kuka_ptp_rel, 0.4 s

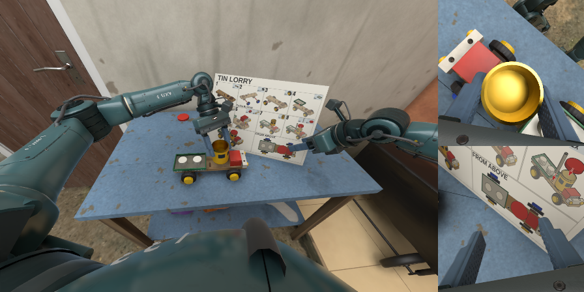R joints 89 59 -94 110 -96 46 8, 525 -172 124, 45 46 -77, 71 -71 -1, 62. L joints 81 34 -79 85 -68 91 -81, 450 90 117, -34 -37 -86, -73 69 0, 56. Torso joints 296. Base. Head 13 44. Camera 109 18 468, 70 16 -69, 22 -98 0

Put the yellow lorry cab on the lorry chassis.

L: PTP_REL {A1 -0.58, A2 -0.63, A3 -0.54, A4 -0.61, A5 -0.73, A6 -0.16, A7 -0.63}
L: GRIP(46.2)
